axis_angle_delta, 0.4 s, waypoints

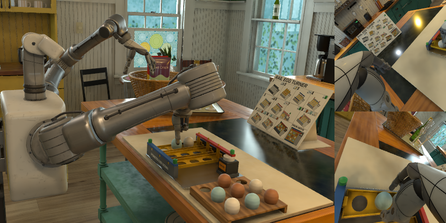R 573 23 90, 0 0 -100, 50 86 0, 32, tips 13 17 134, 16 84 136, 6 47 80, -11 44 71. L 543 361 295, 0 0 -100, -94 34 0, 104, tips 9 10 133, 25 -112 135, 6 -113 135, -11 -113 131. Base. Camera -71 -1136 561, 44 86 -27, 89 -44 4

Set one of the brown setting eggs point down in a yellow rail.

right position: 0.1 -7.0 3.0; gripper: 3.3; thumb: 0.0 -0.1 0.0; index: 0.0 0.0 0.0; middle: 0.0 0.0 0.0; ring: 0.0 0.0 -0.1
left position: 0.0 0.0 0.0; rotation: 1.00 -0.08 -0.01 0.1
base: 0.0 0.0 0.0
